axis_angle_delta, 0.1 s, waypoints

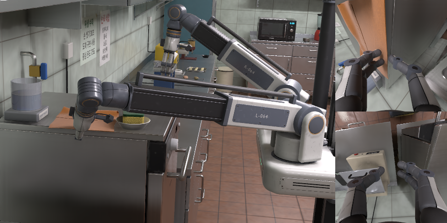R 529 -265 1253, 12 -1 -99, 8 100 0, 28, tips 0 -23 146, 12 22 147, -12 22 147. L 717 347 1166, 31 -68 -67, 0 70 -71, 10, tips 0 1 145, 12 -29 147, -12 -23 147. Camera 293 1806 1632, 11 -96 -25, -99 -12 4

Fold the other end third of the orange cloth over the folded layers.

right position: 0.1 0.0 0.0; rotation: -0.43 0.23 0.87 0.3; gripper: 2.8; thumb: 0.0 -0.1 0.0; index: 0.0 0.0 0.0; middle: 0.0 0.0 0.0
left position: 0.0 0.1 0.1; gripper: 0.5; thumb: 0.0 -0.3 -0.1; index: 0.0 0.2 -0.1; middle: 0.0 0.2 -0.1
